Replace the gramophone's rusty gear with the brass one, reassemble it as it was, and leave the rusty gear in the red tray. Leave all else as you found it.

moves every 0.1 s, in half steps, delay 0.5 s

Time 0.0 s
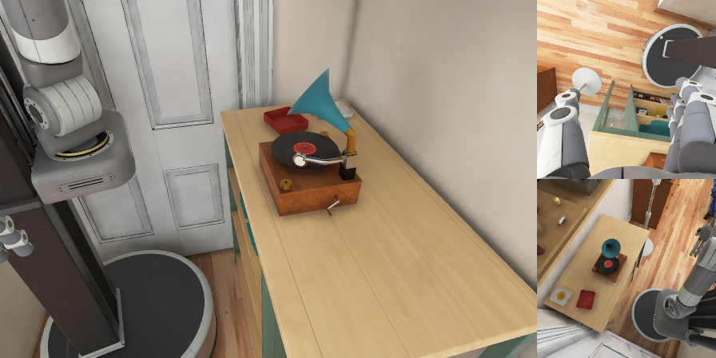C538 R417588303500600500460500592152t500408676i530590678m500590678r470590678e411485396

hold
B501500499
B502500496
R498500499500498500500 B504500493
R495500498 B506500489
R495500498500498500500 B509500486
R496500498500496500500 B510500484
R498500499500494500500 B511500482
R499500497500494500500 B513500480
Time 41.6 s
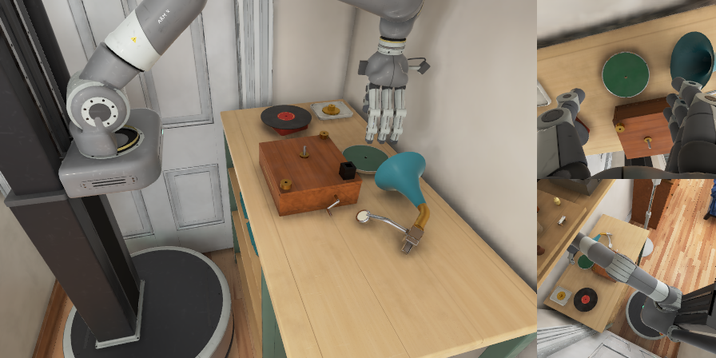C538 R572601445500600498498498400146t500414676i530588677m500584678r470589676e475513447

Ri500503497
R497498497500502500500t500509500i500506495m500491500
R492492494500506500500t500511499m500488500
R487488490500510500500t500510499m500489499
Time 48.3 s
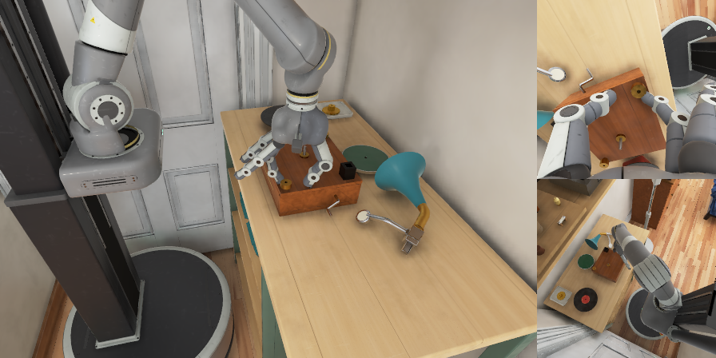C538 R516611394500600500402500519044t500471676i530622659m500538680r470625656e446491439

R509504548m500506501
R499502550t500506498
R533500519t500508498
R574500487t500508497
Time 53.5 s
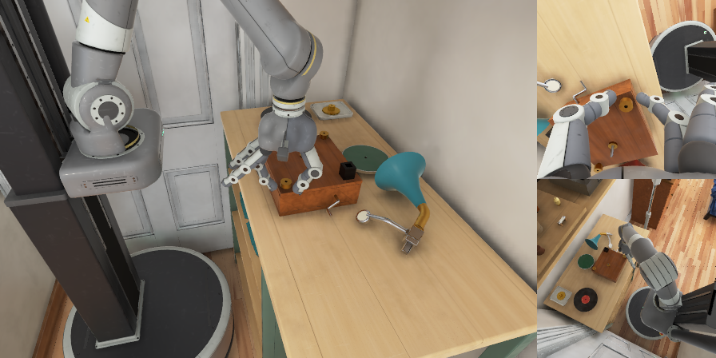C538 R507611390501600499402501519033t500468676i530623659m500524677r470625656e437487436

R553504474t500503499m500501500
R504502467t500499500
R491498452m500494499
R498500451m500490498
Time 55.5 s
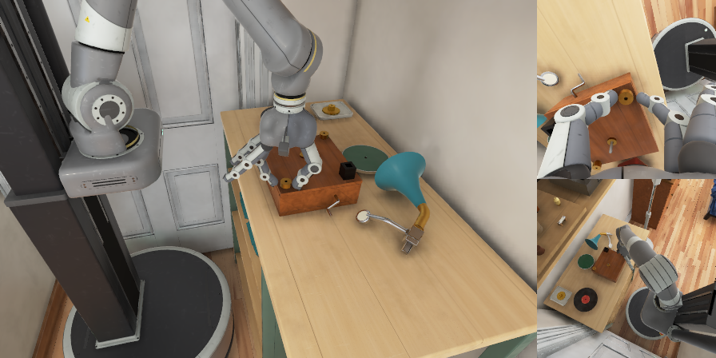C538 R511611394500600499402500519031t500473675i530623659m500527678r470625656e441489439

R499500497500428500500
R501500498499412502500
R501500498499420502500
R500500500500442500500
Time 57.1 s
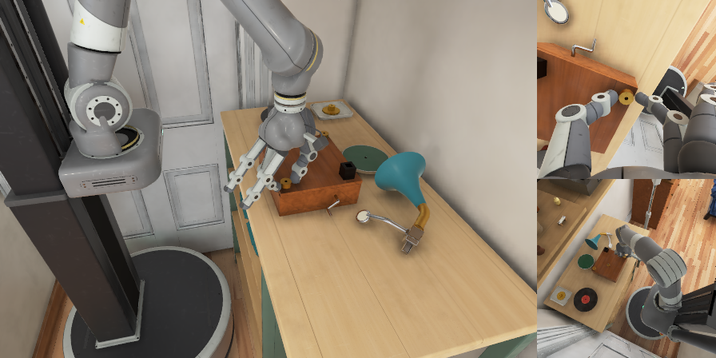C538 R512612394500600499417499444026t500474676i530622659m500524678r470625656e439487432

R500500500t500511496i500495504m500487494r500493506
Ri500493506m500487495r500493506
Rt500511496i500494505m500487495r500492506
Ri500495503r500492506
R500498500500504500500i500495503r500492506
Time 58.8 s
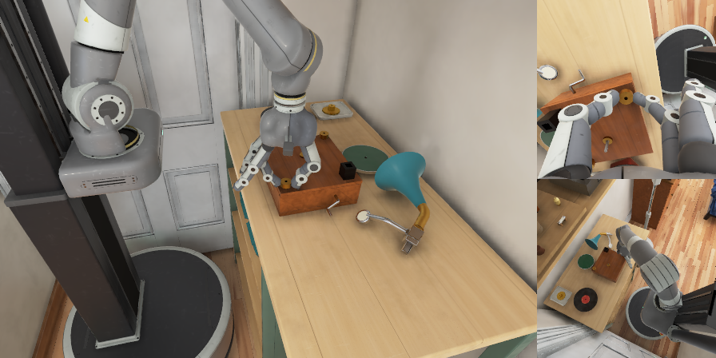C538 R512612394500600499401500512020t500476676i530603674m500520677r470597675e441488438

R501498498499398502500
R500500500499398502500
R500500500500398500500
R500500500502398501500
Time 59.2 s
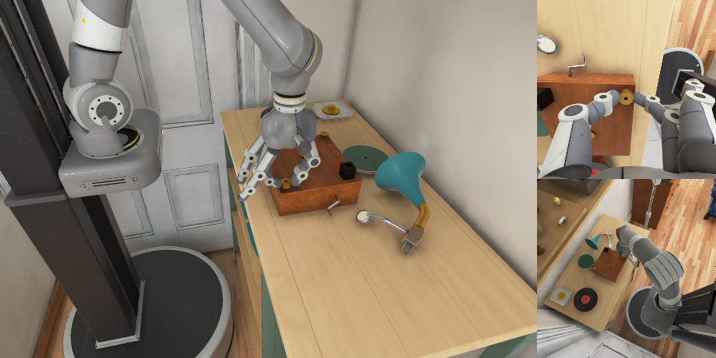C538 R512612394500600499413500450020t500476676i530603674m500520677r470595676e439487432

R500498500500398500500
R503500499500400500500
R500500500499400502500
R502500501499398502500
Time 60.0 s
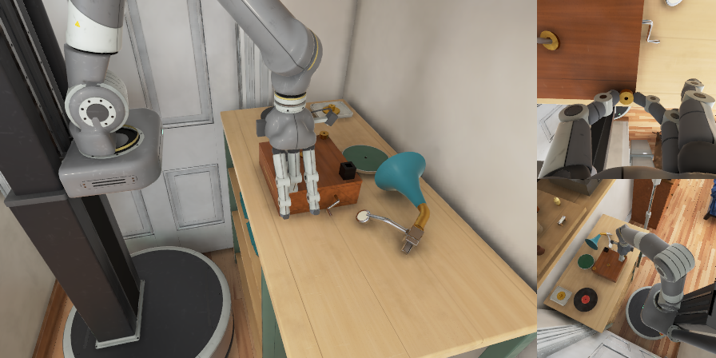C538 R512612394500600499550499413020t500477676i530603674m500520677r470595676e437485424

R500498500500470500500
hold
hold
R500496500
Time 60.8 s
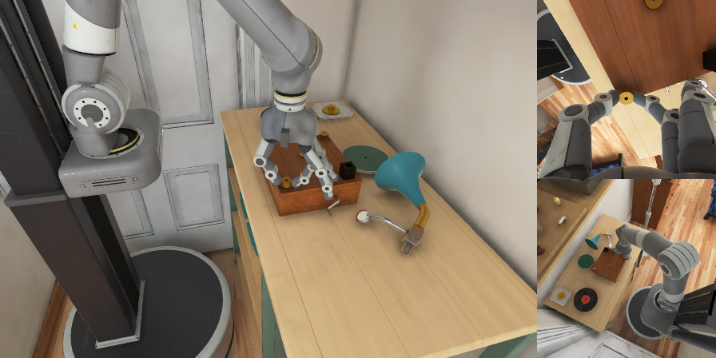C538 R512611394501600499598499481020t500477676i530603674m500520677r470595676e436485421

R498478486500514500500
R497500468501530503500
R494522449502544501500
R494538440500552500500
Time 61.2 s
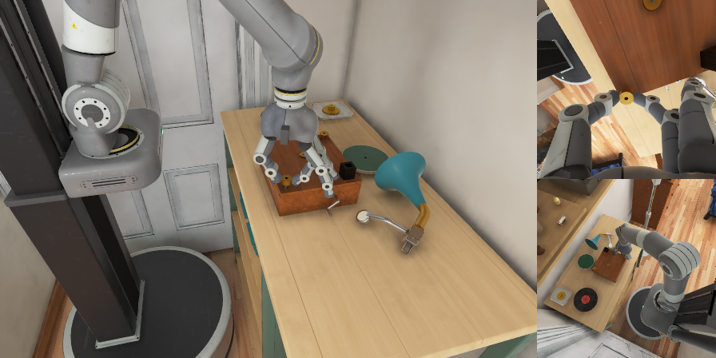C538 R512606394501600499598499480020t500477676i530602674m500520677r470595676e433484421

R493546442498550499500
R493562451498544499500
R493578462500536500500
R496576474500522500500
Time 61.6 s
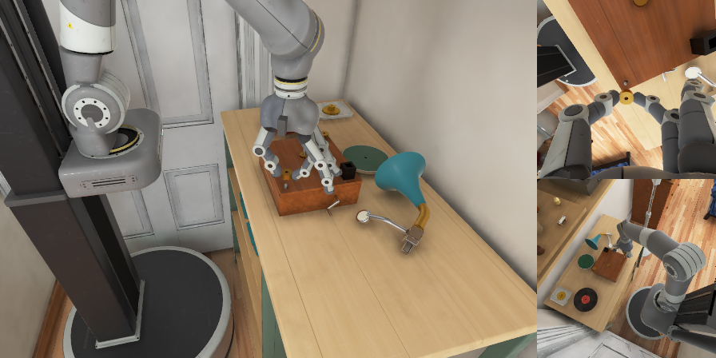C538 R511605389500600500593500465020t500477676i530602674m500520677r470595676e434484420

R498564486499510497500
R498542495499504497500
R498526499
hold
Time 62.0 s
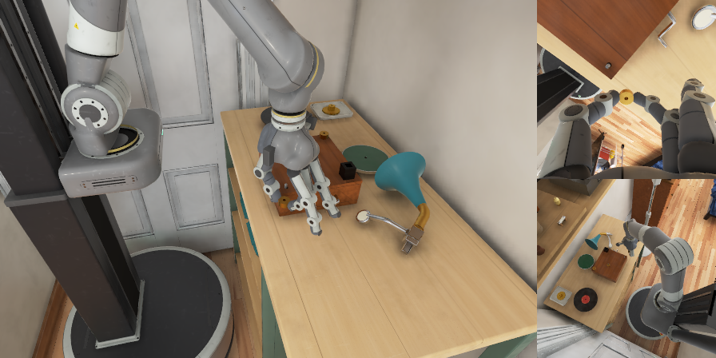C538 R510617377500600500575500434020t500477676i530602674m500520677r470595676e446488419

hold
hold
R500502500t500505499i500503498m500493498
Rt500499500i500501500m500499500
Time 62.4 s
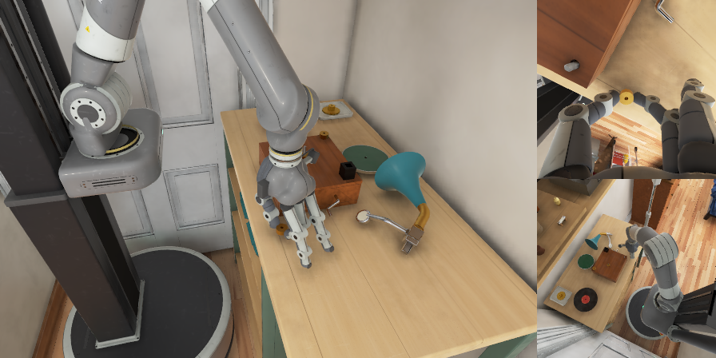C538 R509630374500600500569500428020t500477676i530602674m500520677r470595676e453492418

Rt500498500m500501500
Rt500497500m500502500
Rt500496500m500503499
Rt500491500i500506496m500507499r500508496
Rt500489501i500513491m500507500r500519490
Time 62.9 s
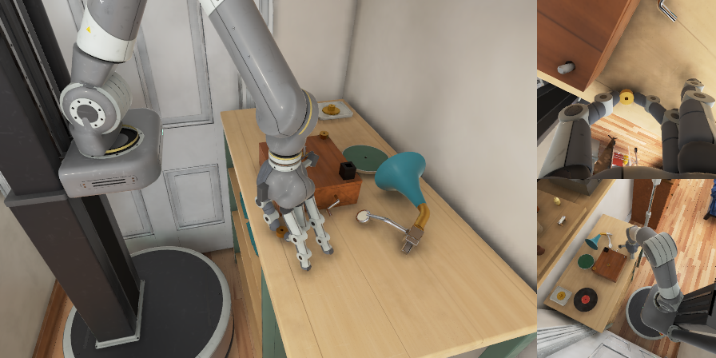C538 R509630374500600500569500428021t500477676i530602674m500522678r470595676e453492417

Rt500489501i500516489r500520488
Rt500491501i500515489r500517489
Rr500511491
R499484502t500495500i500506495r500511491
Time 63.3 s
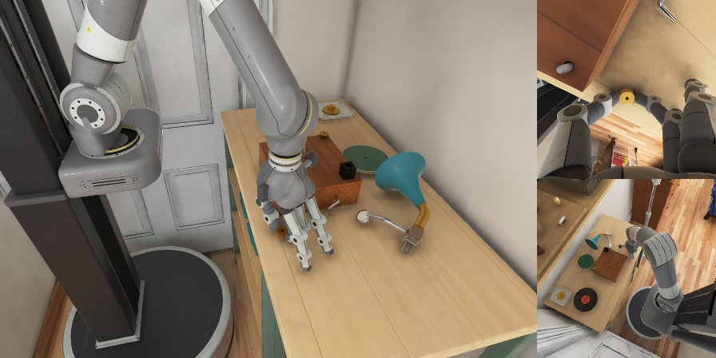C538 R509630374500600500569500428025t500475675i530603673m500524678r470595676e453492417

R501454503i500504496
R503426508500502500500t500501500
R507408518500506500500t500504500
R516414533500510500500i500504496
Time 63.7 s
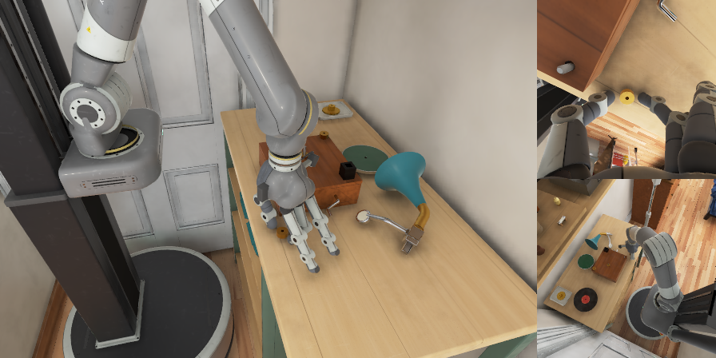C538 R509630374500600500569500428040t500466676i530619662m500530678r470615665e453492417

R523436552499514502500i500505496
R532458571499518502500
R539474590502524501500
R540482601502526501500i500501499
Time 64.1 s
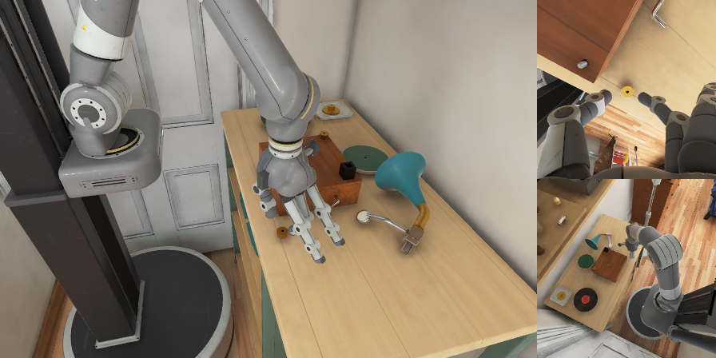C538 R510616376501600500568499426043t500464676i530621661m500530678r470624658e443487419

R544484603500526500500
R543486605500528500500
R543490605502528501500
R544494603502528501500
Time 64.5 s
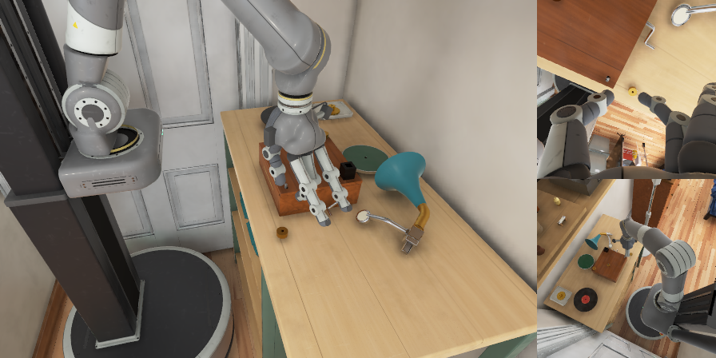C538 R517605391500600500556499417040t500467676i530625657m500530678r470624658e437485423

R543498605501528498500e524516548
R543504605501526498500
R541510604501526498500
R539516590501524498500
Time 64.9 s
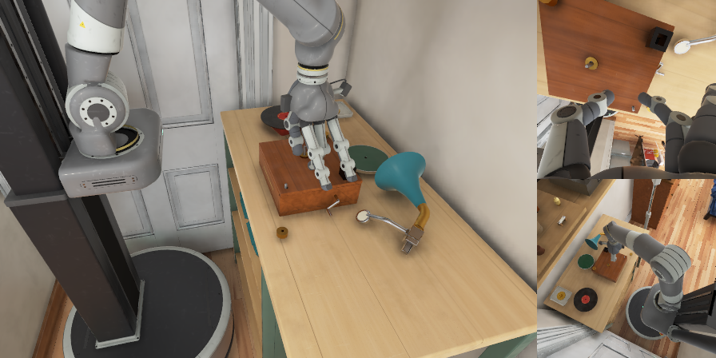C538 R525602411500600499540499408040t500467676i530625657m500530678r470624658e440487430

R531518573501520498500
R518514548503514499500
R509506519
hold
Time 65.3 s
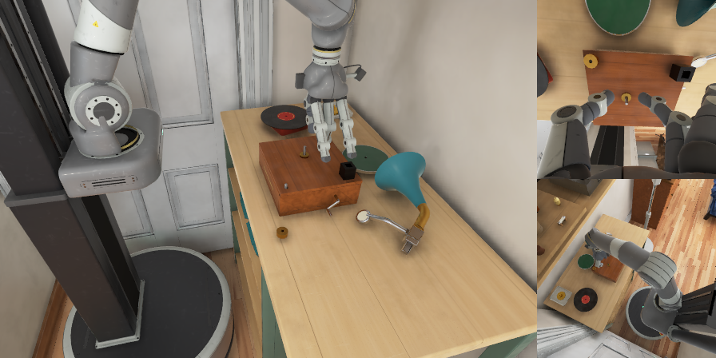C538 R535602434500600499520499402040t500467676i530625657m500530678r470624658e447491441

hold
hold
hold
hold
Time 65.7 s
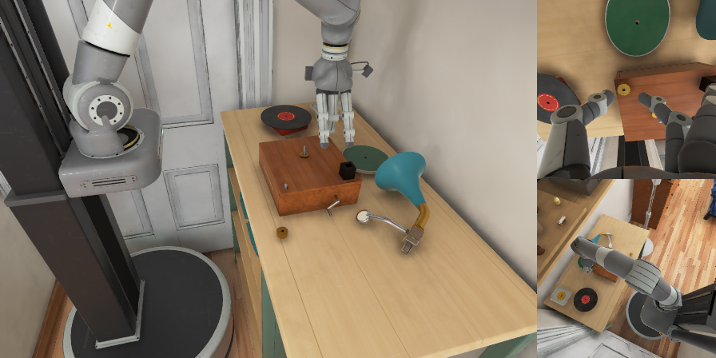C538 R541606448500600499506499400040t500467676i530625657m500530678r470624658e451495447

hold
R498516499t500501500m500498500
R498532499t500504499i500497502m500493498r500499501
R499532497t500501500i500499500m500498500r500500499
R498522499t500505499i500497502m500493498r500499501
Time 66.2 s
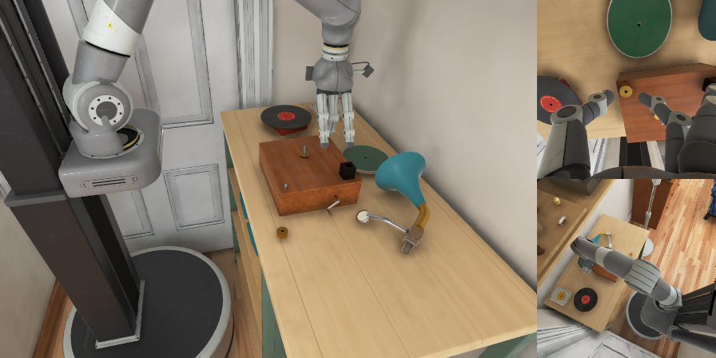C538 R541606448500600500507500400040t500467676i530625657m500530678r470624658e451495447

R500512500t500501500i500502498m500500501r500501499
Rm500502501r500504496
Rt500499501r500503497
Rr500503497
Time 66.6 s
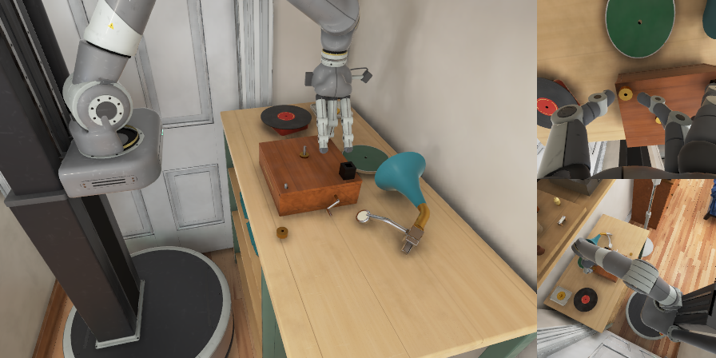C538 R541611448500600500507500400034t500469675i530622659m500527677r470623659e452496448

R497498503m500499500r500503498
R480498524t500501500i500501500m500499500r500504496
R470496542m500499500r500503497
R490496526m500499500r500501499
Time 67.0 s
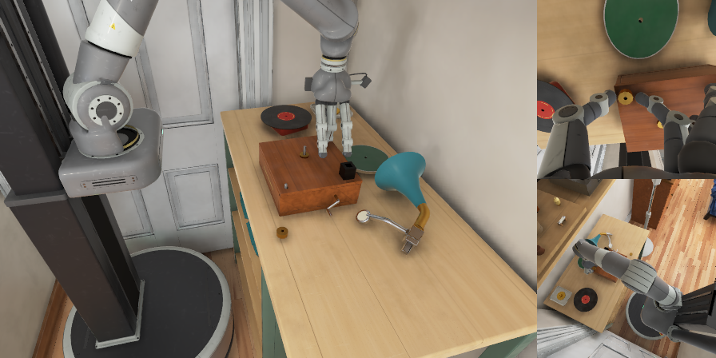C538 R541612448500600500507500400035t500470676i530624657m500528678r470622660e453497448

R524498506
R543500506m500491498
R542500510m500489497
R528500471500498500500m500486497
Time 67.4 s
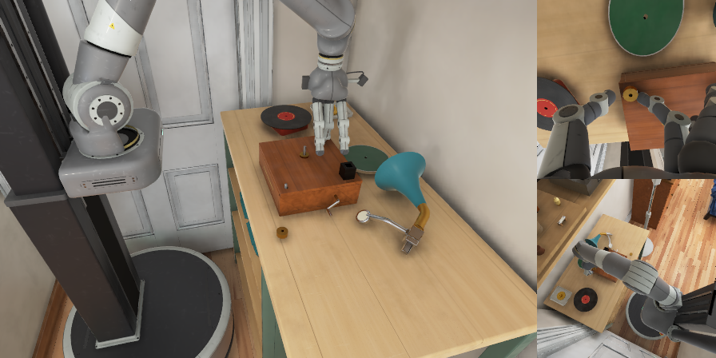C538 R537612452500600500506500400040t500470676i530626656m500533679r470625657e450495449

R512500429m500486497
R490498443m500495499
R466500487m500502501
R450502493t500505499m500504501
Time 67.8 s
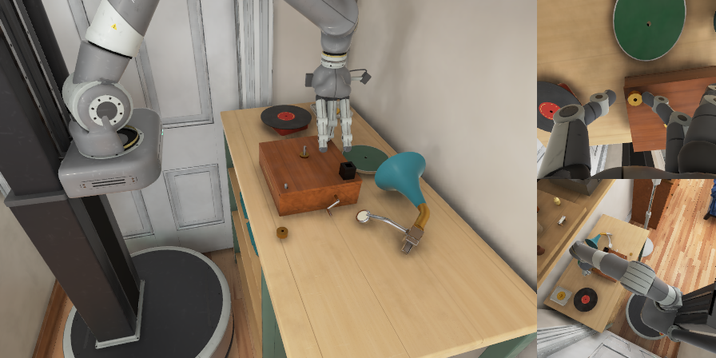C538 R544612453500600499507499400039t500470676i530625657m500532679r470625657e455498450

R454500486t500507499m500504501
R473500525t500509498
R492500571t500509498
R512502560t500504499
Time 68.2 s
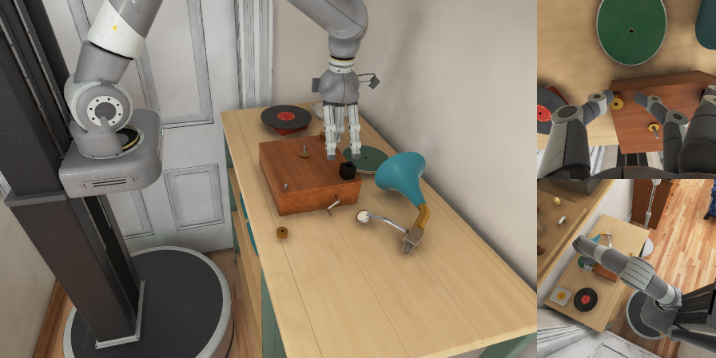C538 R542612445500600500507500400036t500464677i530625657m500523677r470624657e454497447

R530502516t500499500
R546500505m500494499
R543504511502498501500m500491499
R527502473m500489498
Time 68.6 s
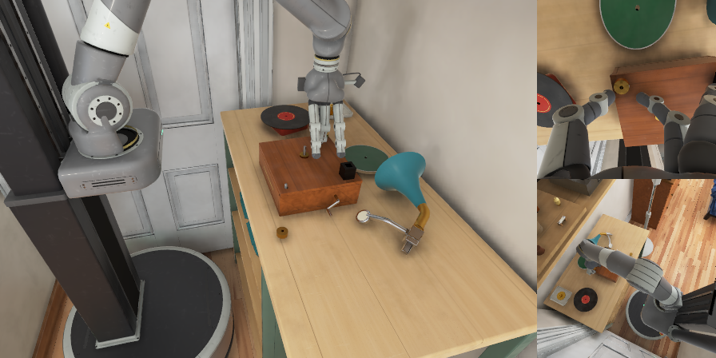C538 R536611451500600500507500400032t500471676i530625657m500527678r470624657e449494448

R513500427m500488498
R489498440m500495499
R466498487m500501500
R450502495t500506499
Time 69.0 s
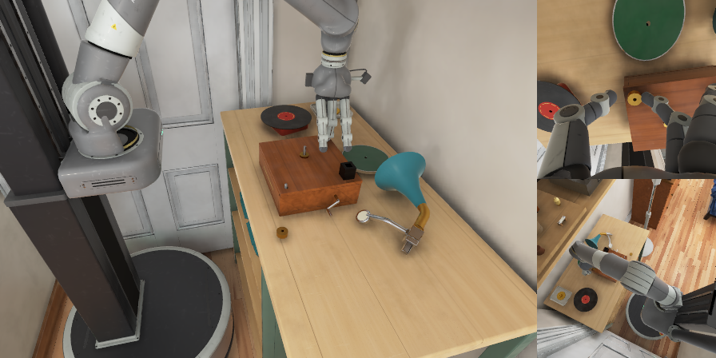C538 R544612453500600499507499400041t500471675i530625657m500535679r470624657e455498450

R454500486t500508499
R473500525t500509498
R492500571t500509498m500501500
R512502560t500504499
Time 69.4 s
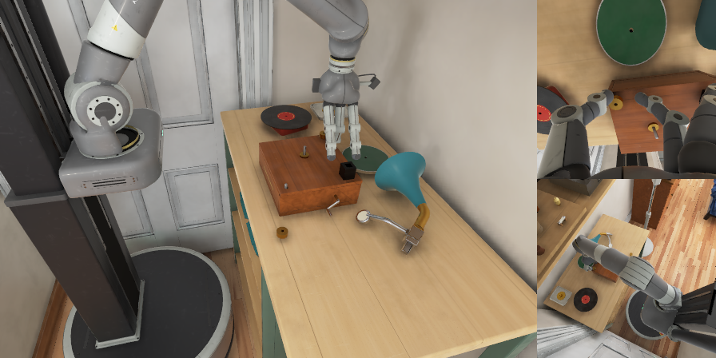C538 R542611445500600500507500400037t500464677i530625657m500525678r470624657e454497447

R530502516t500500501
R544500504t500498501
R543504511m500490499
R529500474m500489498
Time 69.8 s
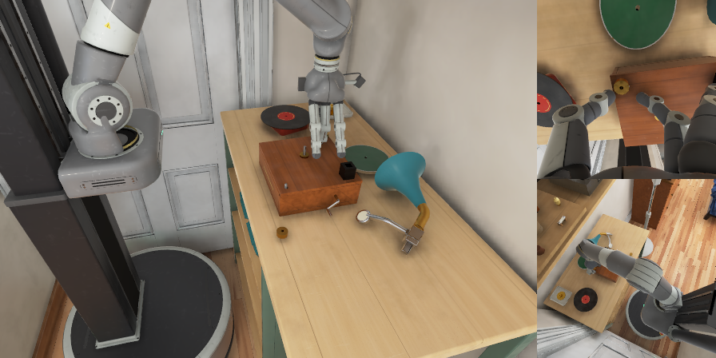C538 R536611453500600499507499400036t500472675i530625657m500531678r470624657e450494448

R513498427m500488498
R489498440m500495499
R466500487m500501500
R450502495
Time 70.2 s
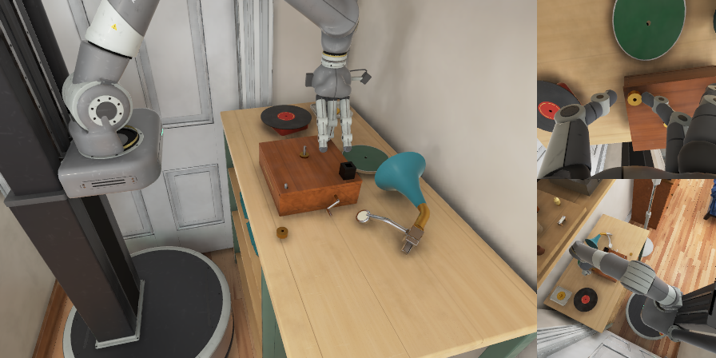C538 R544612453499600499507499400040t500471676i530625657m500535679r470624657e455499450

R451500487t500507498
R472500525t500509498
R492502571t500509498
R514502561t500504499m500501500
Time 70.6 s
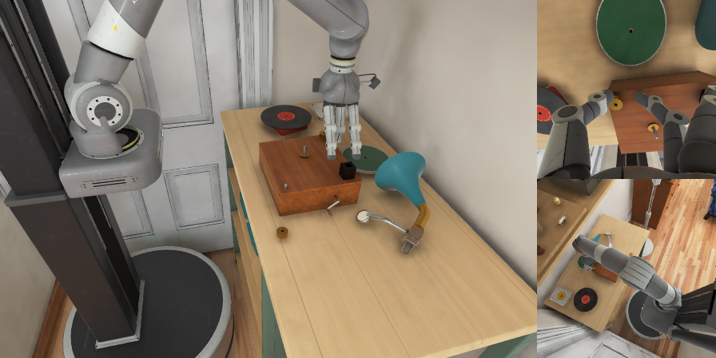C538 R541611445500600500507500400037t500465677i530625657m500525678r470624657e454497446

R530500516t500499500
R544500504m500494499
R543504511m500490499
R529500474m500488498
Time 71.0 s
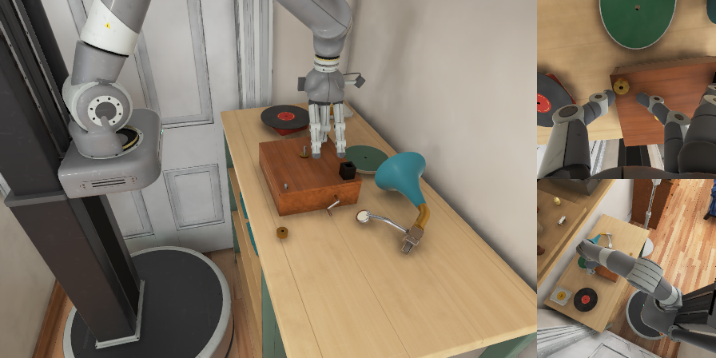C538 R536612453500600499507499400036t500472676i530625657m500531678r470624657e450494447

R513498427m500488498
R489498440m500495499
R466500487m500501500
R450502495t500505499m500503501
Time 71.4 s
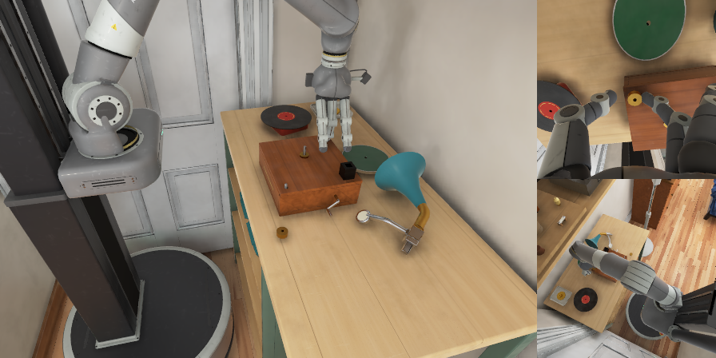C538 R544612453499600499507499400041t500471675i530625657m500535679r470624657e455498450

R453500488t500507499
R472500525t500509499
R492500571t500509498
R512502560t500504499
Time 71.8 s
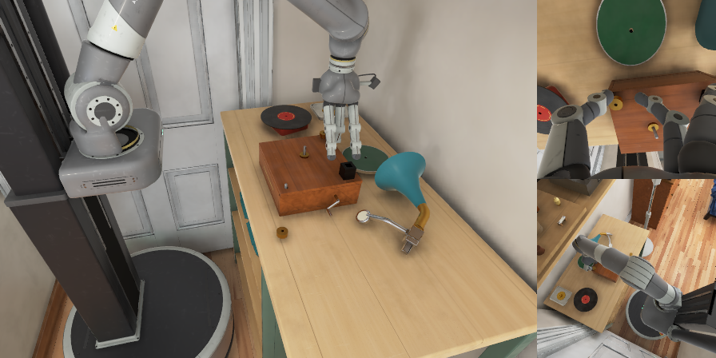C538 R543611445500600500507500400037t500464677i530625657m500524677r470624657e454497446

R531502514t500500499
R544500504t500498501m500494499
R543504511m500490498
R529502474m500489498
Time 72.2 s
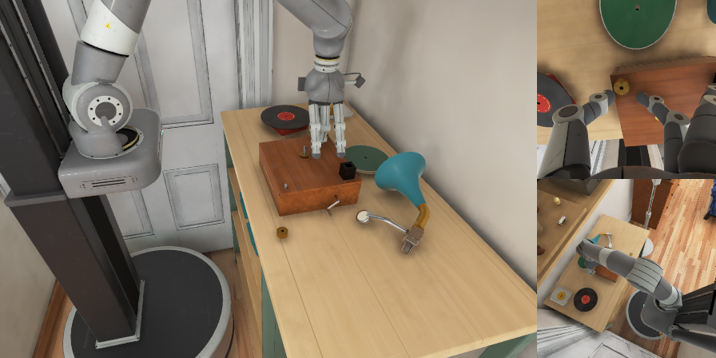C538 R536611451500600500507500400033t500471676i530625657m500527678r470624657e450494447

R513500427m500488497
R489498440m500495499
R466498487m500501500
R450500495t500505499m500503501
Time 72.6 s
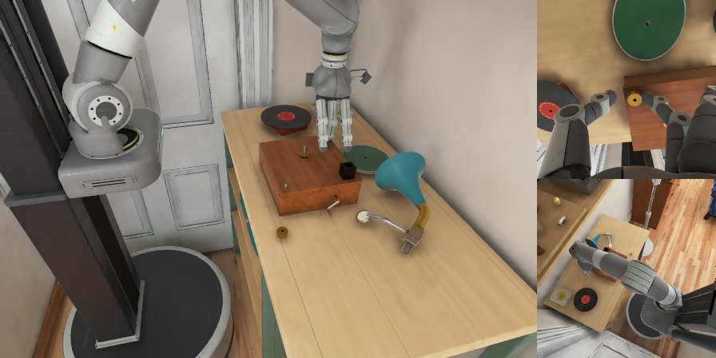C538 R544612453499600499506499400041t500471676i530625657m500535680r470624657e455498450

R453500488t500508498
R472500525t500509497
R492500571t500509497
R512500560t500504499
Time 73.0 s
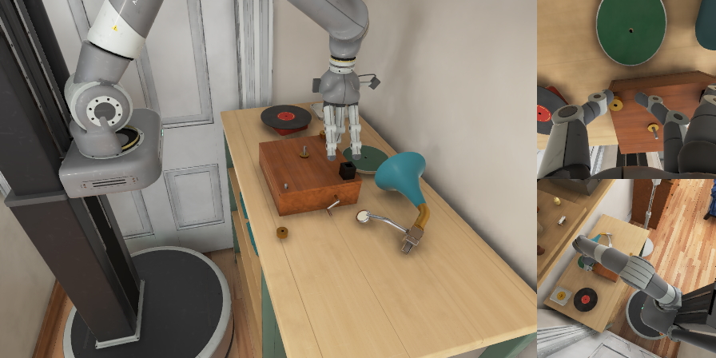C538 R543612445500600500507500400037t500464677i530625657m500525677r470624657e454497446

R531502514t500499500
R544502504t500498501m500493499
R540504513m500490498
R508500493m500488498
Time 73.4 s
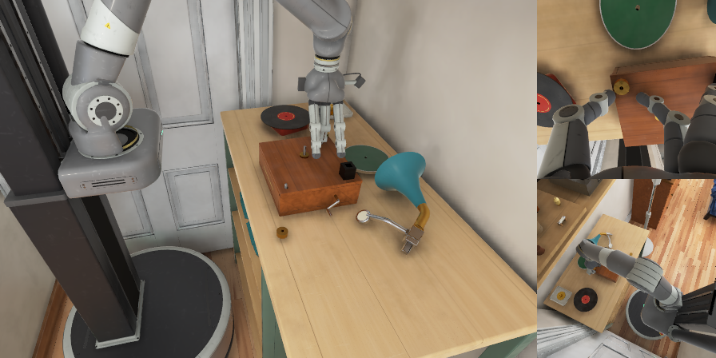C538 R536611453500600499507499400036t500472675i530625657m500532679r470624657e450494447

R480500462m500487497
R479500464m500488497
R493500486m500495498
Rm500502501
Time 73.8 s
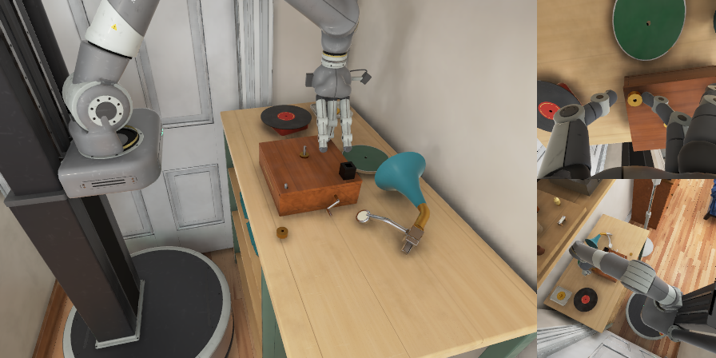C538 R544612453499600499507499400041t500471676i530625657m500535679r470624657e455498450

R500500500m500505501
hold
Rm500503501
R500500500500496500500
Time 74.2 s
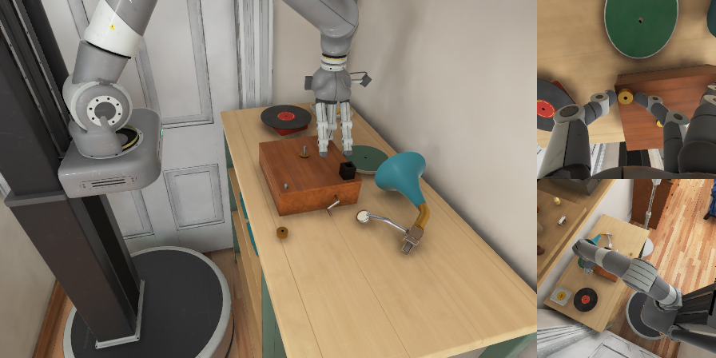C538 R541612448500600500507500400028t500471676i530625657m500522676r470624657e453496447

R500500500500478500500
R500500500500456500500m500499500
R501500498500430500500m500499500
R501500498500412500500
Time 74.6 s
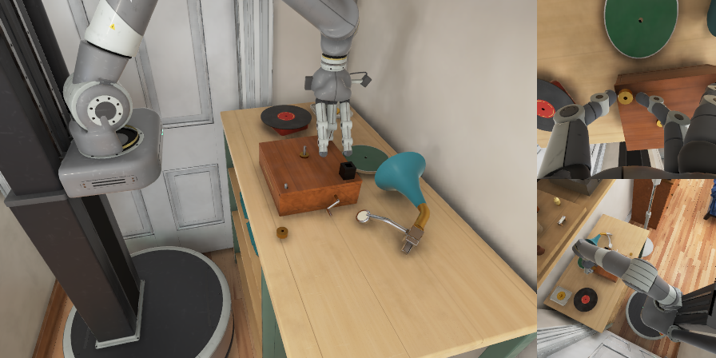C538 R541612448500600500507500400033t500471676i530625657m500527678r470624657e453496447

R500498500500422500500
R500498500500442500500
R500500500500470500500
hold
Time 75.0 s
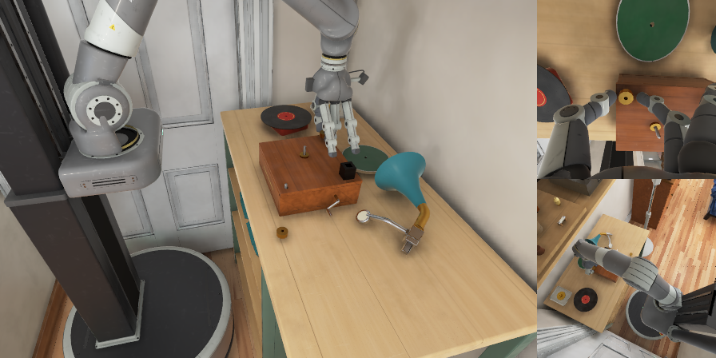C538 R541612448500600500539500408033t500471676i530625657m500527678r470624657e454496444

R500500500500500500500
hold
Rt500504500m500495500
Rt500505500
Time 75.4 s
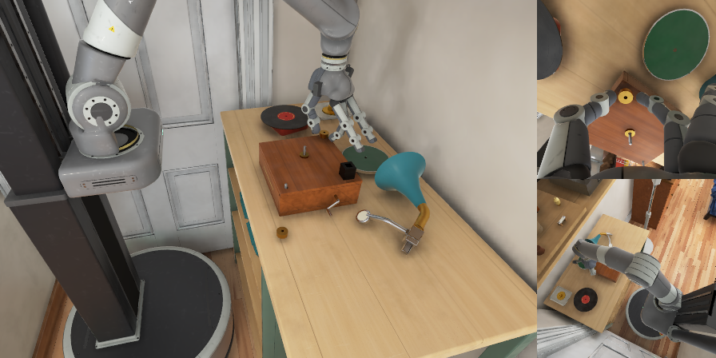C538 R541612448500600500576500434033t500471676i530625657m500527678r470624657e454495441

Rm500495500
Rt500505500m500495500
Rt500499500m500495500
Rt500499500m500498500
Rt500504499i500499501m500494498r500499501
Rt500509498i500496504m500490496r500493506
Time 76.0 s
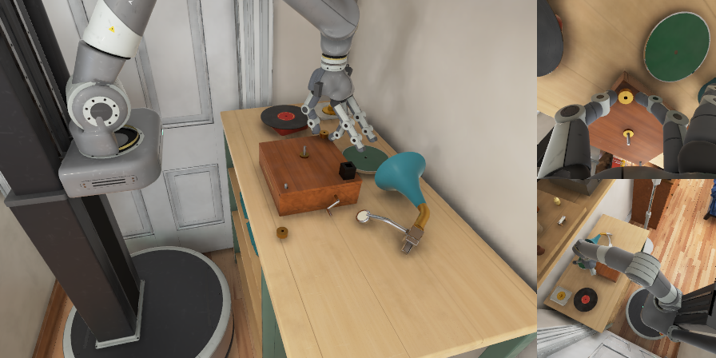C538 R541612448500600500575500434025t500474676i530625657m500523678r470624657e454495441

R500500500t500512496i500491507m500486494
Ri500491507r500492506
R500500500500504500500i500492506m500485495r500492506
R500500500500522500500i500492506r500492506
R501498498500544500500t500510497i500492505r500492505
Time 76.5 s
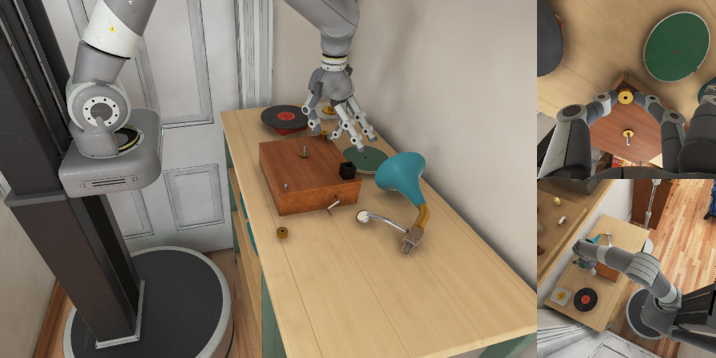C538 R541612448500600500575500434021t500475676i530623659m500520678r470621660e454495441

R501498498500570500500i500492505r500492505
R501500498500588500500i500492505r500492505
R500500500500580500500i500492505r500492505
R500500500500554500500i500492505m500486495r500492505e495504522
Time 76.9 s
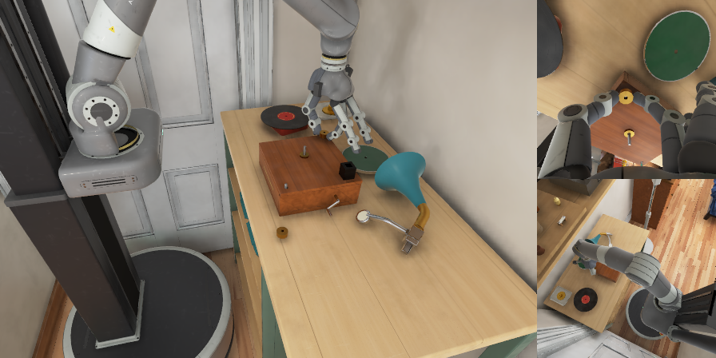C538 R541612448500600500570500429020t500476676i530613666m500520678r470613666e454495442

R501500498500510500500
R501500498500468500500
R503500499500434500500
R503500499500412500500i500500499
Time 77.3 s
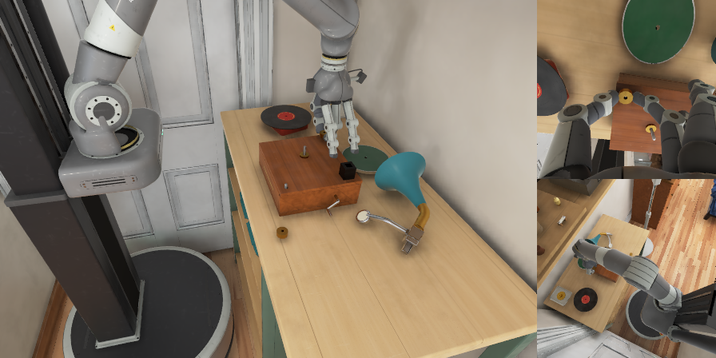C538 R540612448500600500516500401020t500476676i530602673m500519678r470603673e453496446

R502500501500404500500
R502498501500404500500
R500500500500404500500i500497501
R500500500500404500500
